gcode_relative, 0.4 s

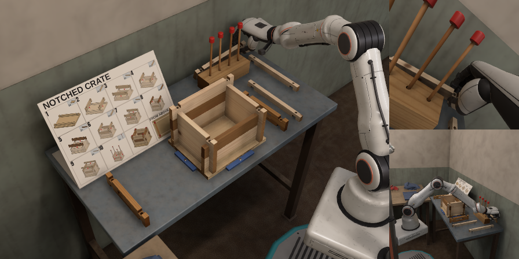R 729 -475 865, 43 -16 -89, 84 -30 46, 10, tips 21 49 176, 33 80 177, 9 81 176, -14 58 86, -30 57 77. Base. Camera 133 920 1925, 35 -60 -72, -87 -50 0

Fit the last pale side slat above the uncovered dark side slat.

G91 G1 X-4.4 Y2.2 Z100.7 A0.0 B0.0 C0.0 S0.0
M100 (ring) 0.1 0.7 -3.1
M100 (little) -0.5 0.9 -2.5
